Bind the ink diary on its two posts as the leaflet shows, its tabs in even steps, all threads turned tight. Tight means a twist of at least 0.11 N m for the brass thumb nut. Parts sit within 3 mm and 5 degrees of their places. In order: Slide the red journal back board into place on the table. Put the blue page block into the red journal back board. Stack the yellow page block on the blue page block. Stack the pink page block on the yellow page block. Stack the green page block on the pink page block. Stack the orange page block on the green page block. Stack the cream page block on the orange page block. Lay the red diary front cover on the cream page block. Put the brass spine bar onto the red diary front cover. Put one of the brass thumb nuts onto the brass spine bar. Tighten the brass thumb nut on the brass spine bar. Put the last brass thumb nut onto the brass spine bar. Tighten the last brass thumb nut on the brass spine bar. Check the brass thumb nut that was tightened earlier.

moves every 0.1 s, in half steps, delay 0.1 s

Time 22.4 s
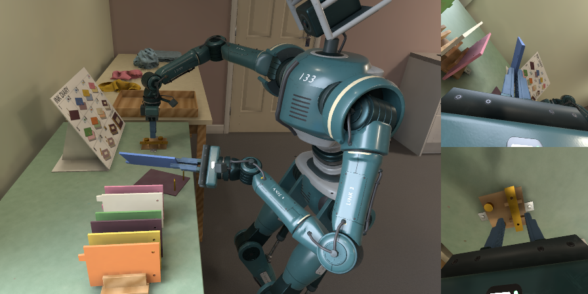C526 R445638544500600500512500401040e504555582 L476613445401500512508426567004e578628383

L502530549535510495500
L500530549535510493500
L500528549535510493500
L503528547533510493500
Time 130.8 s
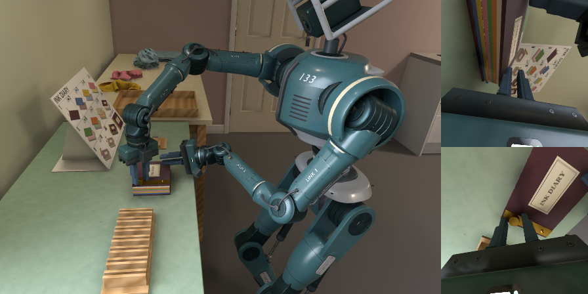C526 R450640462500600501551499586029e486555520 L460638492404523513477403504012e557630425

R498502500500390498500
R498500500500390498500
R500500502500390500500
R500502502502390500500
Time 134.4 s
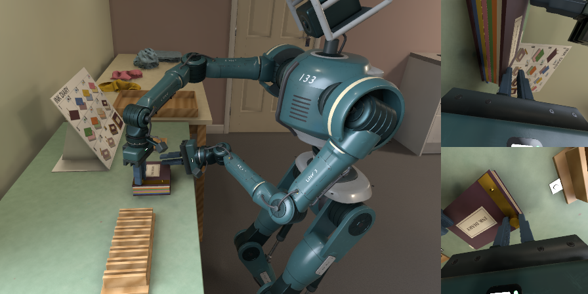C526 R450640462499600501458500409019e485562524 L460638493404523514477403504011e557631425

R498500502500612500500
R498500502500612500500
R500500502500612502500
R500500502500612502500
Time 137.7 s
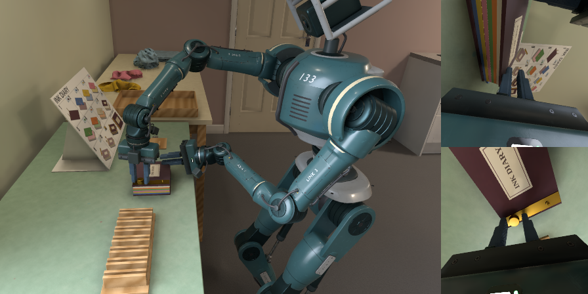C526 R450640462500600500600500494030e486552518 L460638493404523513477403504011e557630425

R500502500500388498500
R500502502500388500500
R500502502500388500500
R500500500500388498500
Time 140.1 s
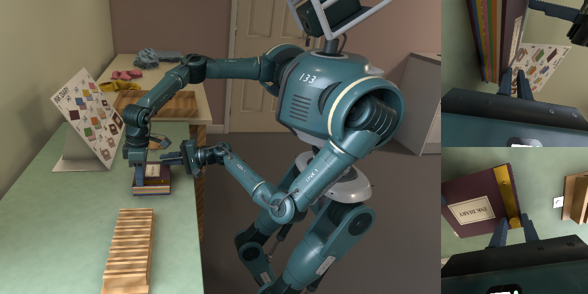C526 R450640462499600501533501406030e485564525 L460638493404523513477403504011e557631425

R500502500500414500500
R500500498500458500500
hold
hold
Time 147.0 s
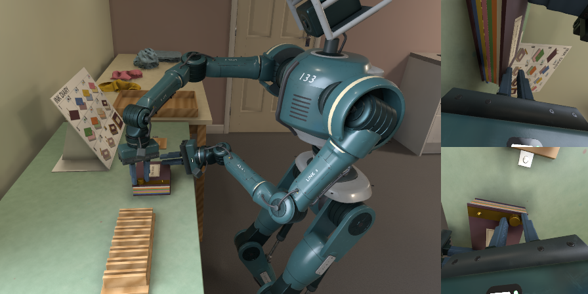C526 R450640462499600501421500439029e485562524 L460638492404523513477403504011e557630425

R500500500500388498500
R500502500500388500500
R500502500500388500500
R500500502502388500500
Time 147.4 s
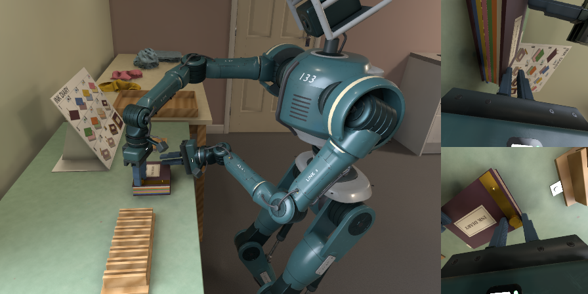C526 R450640462500600500503500400029e485563524 L460638492404523513477403504011e557630425

R500500500502388500500e499498496
R498500500500388498500
R498500500500414498500
R500502502500458500500
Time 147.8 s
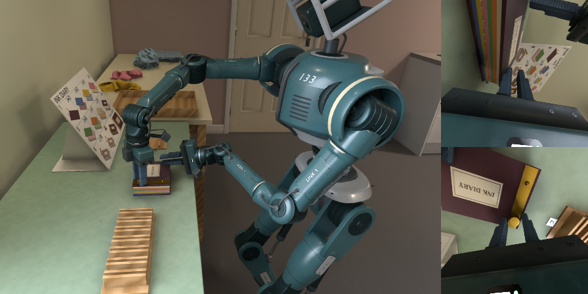C526 R450640462500600500571500430029e485564524 L460638493404523513477403504011e557630425

hold
hold
R498500500500500500484
hold
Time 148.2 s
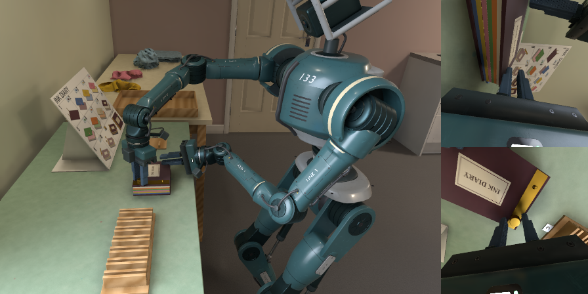C526 R450640462500600500575500434026e485564525 L460638493404523513477403504011e557630425

hold
hold
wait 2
R500500500500526500490
R500502500500570500500
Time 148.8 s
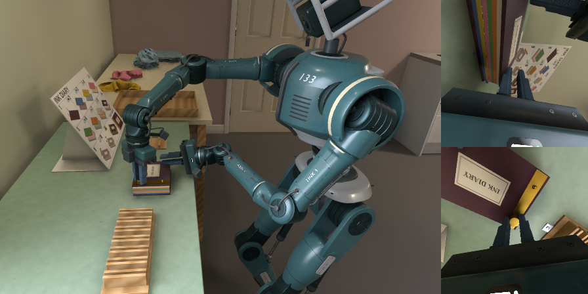C526 R450640462500600500574500432019e485564525 L460638493404523514477403504011e557630425

R500502500500600500500
R500500500500610500500
R500502500500612500500
R500502500500614500500e501490496
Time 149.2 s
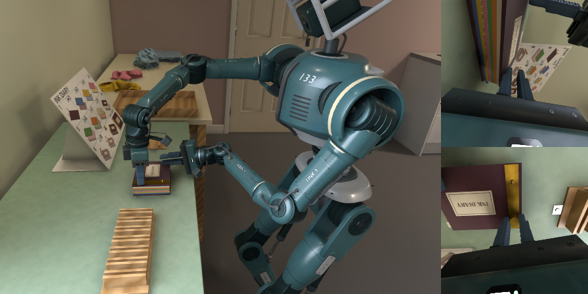C526 R450640462500600501521501402018e485563524 L460638493404523514477403504011e557630425

R500502500500614500500
R500500500500612502500
R500500500500612502500
R500502500498612500500
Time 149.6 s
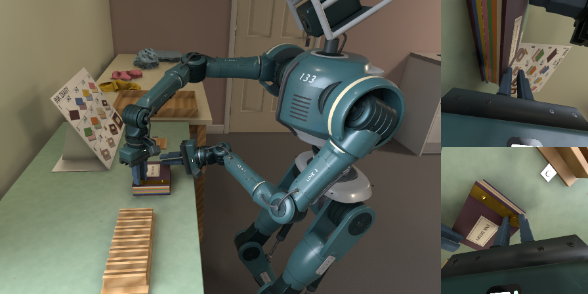C526 R450640462500600501433501425018e485562523 L460638493404523514477403504011e557630425

R500502500498614500500
R500500500498614502500
R500500500500612502500e501488496
R500500500500612500500
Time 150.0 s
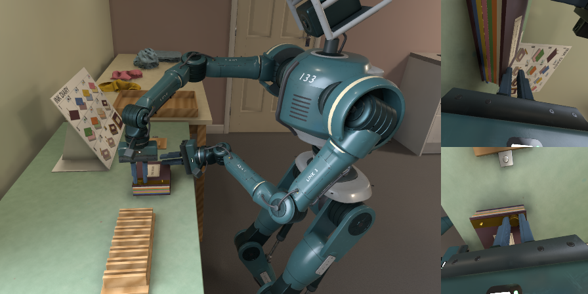C526 R450640462500600501401500489018e485561523 L460638493404523514477403504011e557630425

R500500500500612500500
R500500500500614502500
R500500500500614502500
R500500500500612500500e501490494
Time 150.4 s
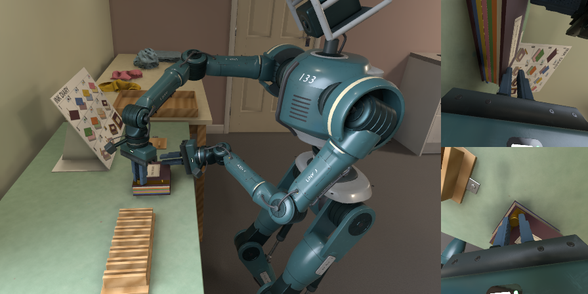C526 R450640462500600500433500574018e485559522 L460638493404523513477403504011e557631425

R500500500500596500500
R500500500500566500500
R500500500500500500500 L500500500500500500500
hold
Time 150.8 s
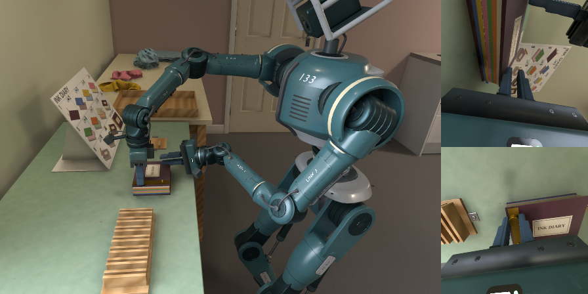C526 R450640462500600501483499599019e485558522 L460638493404523513477403504012e557631425

hold
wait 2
L500502500
L500506500
R498500500500506500500 L500510500
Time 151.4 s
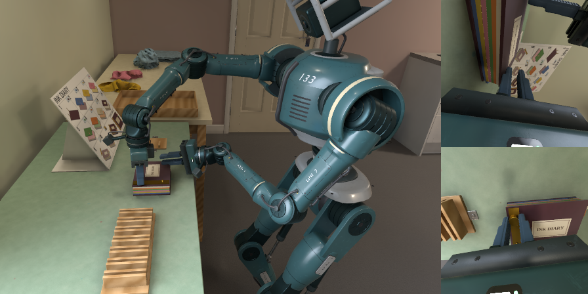C526 R450640462500600501474499596019e485558522 L460638493404523513477403504012e557631425

R498500500500540500500
R498500500500578500500
R500500500500598500500
R500500500500602502500
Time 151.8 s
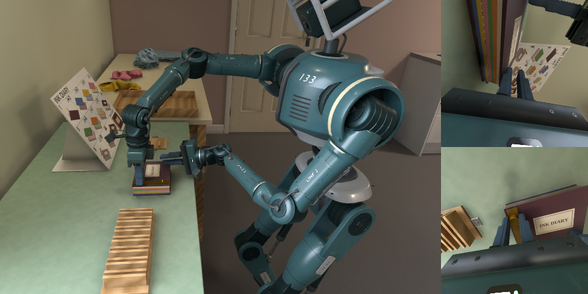C526 R450640462500600501501499600019e485558521 L460638493403522514478403503012e557631425

R500500500500600502500
R500500500500600500500
R500500500498602500500e501486492
R498502500498602500500
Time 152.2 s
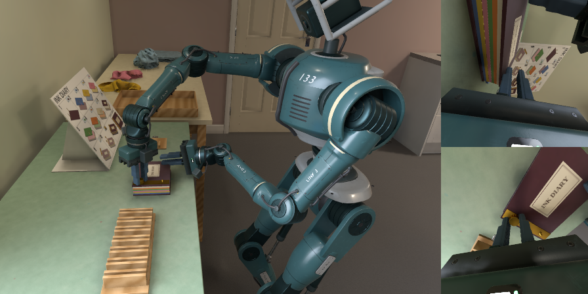C526 R450640462500600501575499566020e486555520 L460638493403522514478402504012e557631425

R500502500500600500500
R500502500500594500500
R500500502500560500500
R500500502500524500513
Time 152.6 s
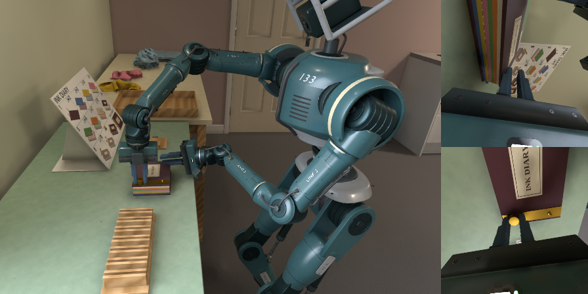C526 R450640462500600501600500510020e486553519 L460638493403522514478402504012e557631425

hold
hold
hold
hold
hold
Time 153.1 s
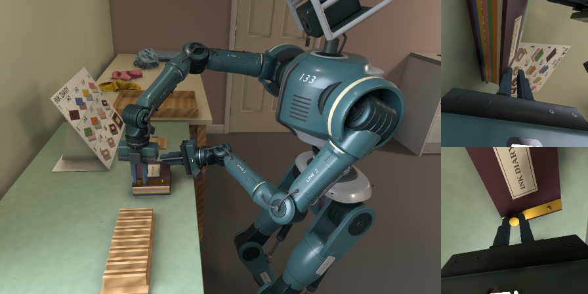C526 R450640462500600501600500500019e486553519 L460638493403522514478402504012e557631425

hold
hold
hold
R498494500
R499486504500498500500
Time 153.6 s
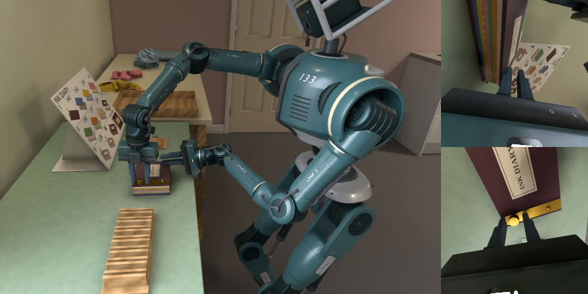C526 R450640462500600501600500499033e486553519 L460638493403522514478402504012e557631425

R497478518500480500500
R494478536500458498500
R488484563500436498500
R486496587500420500500
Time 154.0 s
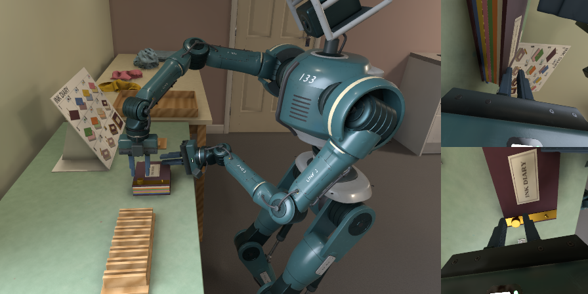C526 R448636469500600501596500528033e486550527 L460638493403522514478402503012e557631425

R484502601500414500500
R483504605500412500500
R483504605500412500500
R483506605502410500500e516502577
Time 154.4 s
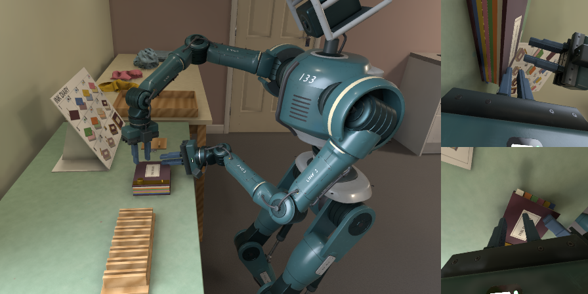C526 R446636489500600500566500575033e486550542 L460638493403522514478402504012e557631425

R483506605502410500500e519504572
R483504607502410500500e523508572
R483504607500412500500e526510569
R483504605500412498500
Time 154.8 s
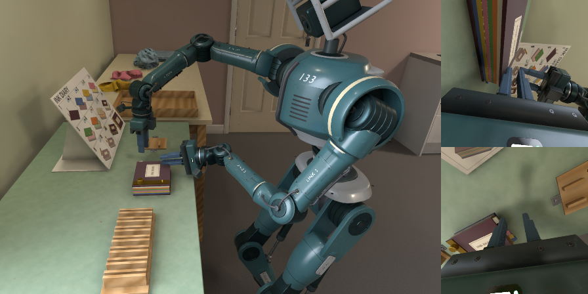C526 R442637515500600500498500600033e492552563 L460638493403522514478402504011e557631425

R483504605502410500500
R483504605502410500500
R483506605502412500500
R484508603500410500500
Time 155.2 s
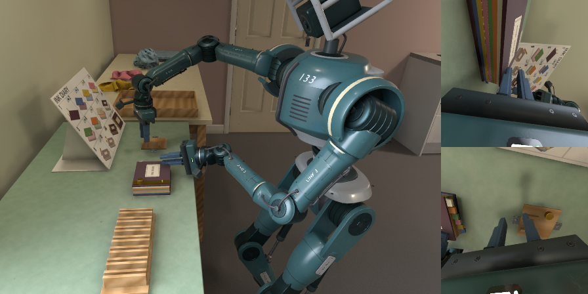C526 R438638537500600500437500578033e498555574 L460638493403522514478402504012e557631425

R486512591500410500500
R488518573502414500500
R491520543502426500500e503508505
R495518517502444500500
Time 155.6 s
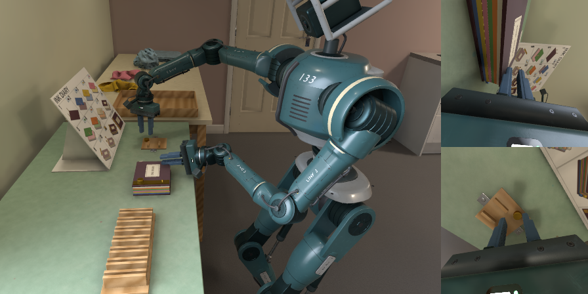C526 R436641553500600500404500527033e501558579 L460638493403522514478402504011e557631425

R497510504500470500500
R500504502
hold
hold
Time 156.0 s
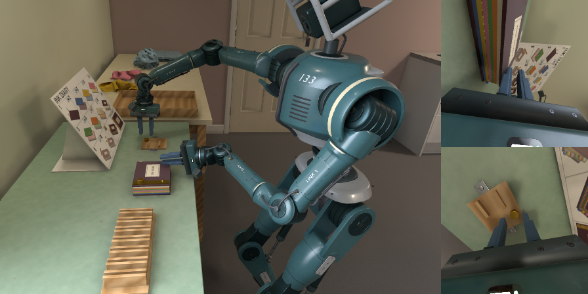C526 R436642554500600500401500514033e501559579 L460638493403522514478402503012e557631425

R500510500
R500518500
R500526500
R498528500
R500524500
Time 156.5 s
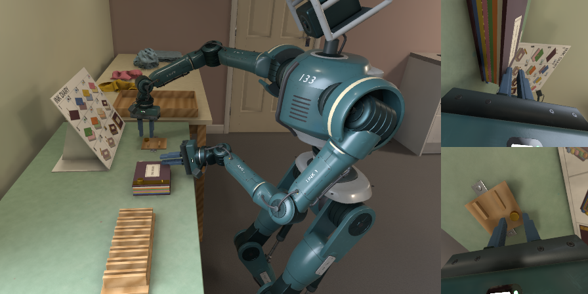C526 R436645554500600500401500514033e501560578 L460638493403522514478402503012e557631425

R500516500
hold
hold
R498500500500500500468
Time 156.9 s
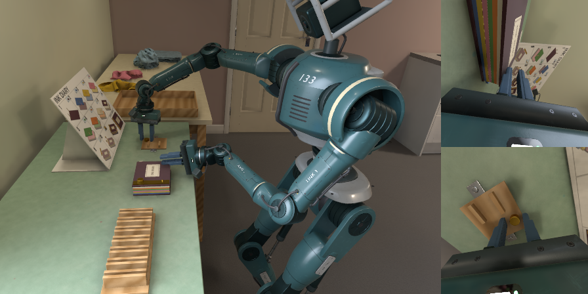C526 R436649554500600500401500514033e500562577 L460638493403522514478402503012e557631425

hold
hold
hold
hold
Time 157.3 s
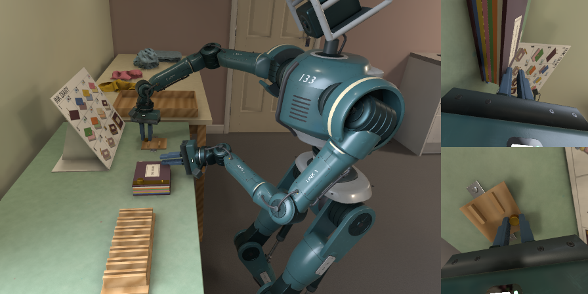C526 R436649554500600500401500514019e500562577 L460638493403522514478402503012e557631425

R500494500
R500482500500498500500
R501464494500496500500
R505452483500492500500
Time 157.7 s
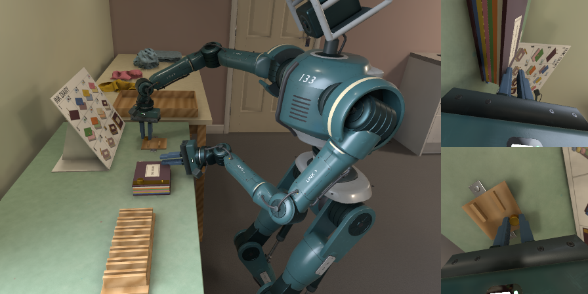C526 R436645553500600500401500512019e501560578 L460638493403522514478402503012e557631425

R512446465500482500500
R518444450500472498500
R520446438502468498500
R523450431500464500500
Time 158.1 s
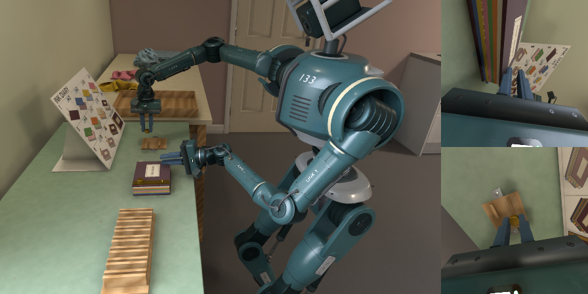C526 R440633543500600500400500494019e502555579 L460638493403522514478402503012e557631425

R524462427500464500500e494474487
R526474423500464500500
R528488415500464500500
R528498413500464498500
